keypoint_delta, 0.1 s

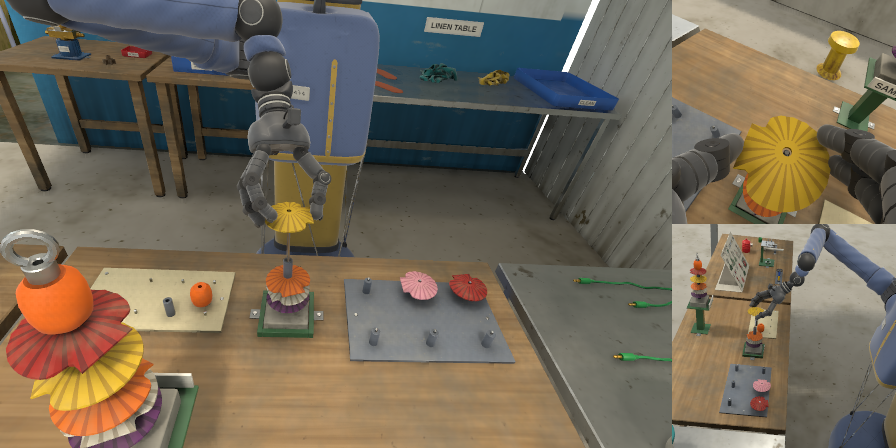R -46 379 537, 22 67 -71, -91 -12 -40, 71, tips 0 -48 176, 15 39 177, -15 52 178. Base. Camera 655, 5 60 80, 100 -9 0

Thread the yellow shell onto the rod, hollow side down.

R500504500485498494513502506t500508499i500499500m500487499 B500500500
